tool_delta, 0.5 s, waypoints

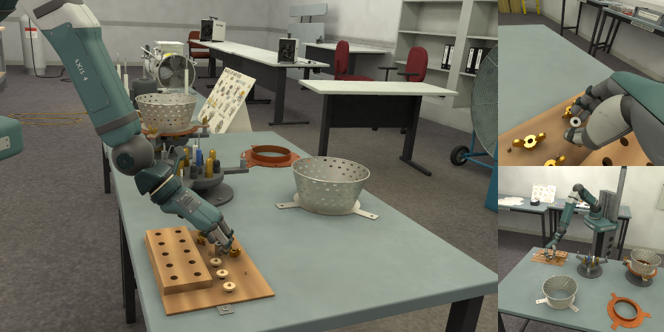R -42 430 787, 31 88 37, 75 1 -66, 21, tips 15 29 125, 24 64 126, 6 65 126. Base. Camera 459, 2 32 95, 100 -5 0

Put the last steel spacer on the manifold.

R496500506500500500489t500505500i500494500m500494500 B499500500
